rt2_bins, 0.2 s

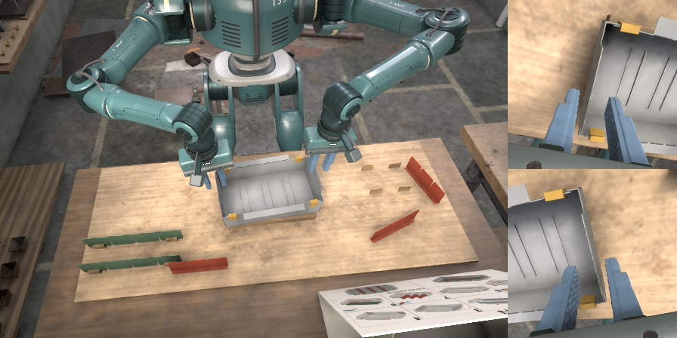R 480 -132 138, -2 10 -99, 10 -99 -10, 26. L 458 124 137, 1 -11 -99, 9 -99 11, 26. Base. Camera 979 -67 833, -60 3 -80, 9 100 -2

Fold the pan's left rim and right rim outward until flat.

0 128 128 128 128 128 128 194 128 127 123 128 128 128 218 128 128 128
